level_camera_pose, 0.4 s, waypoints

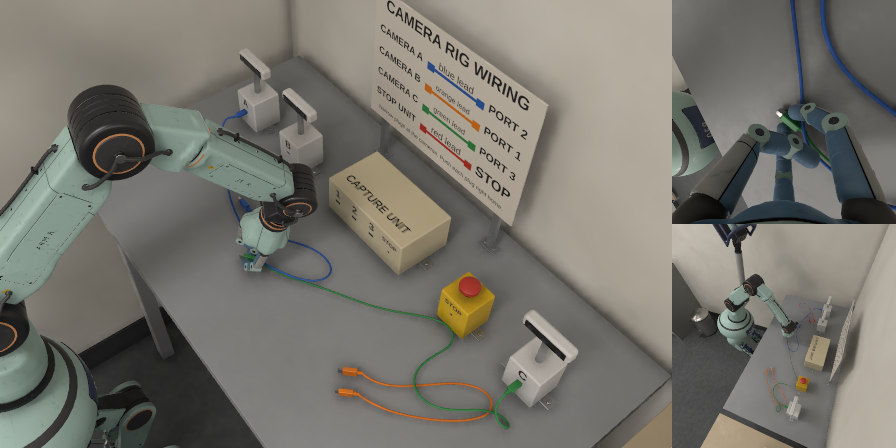R -177 1140 854, -43 89 13, 85 45 -27, 24, tips 0 29 102, 13 7 147, -14 8 147. Base. Camera 2010, 0 77 63, 100 0 0
R456785464457589513585545473024t500500500i500500500m500500500 B500500500

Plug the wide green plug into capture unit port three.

R456785464457589513585545473004i490495497m511494497
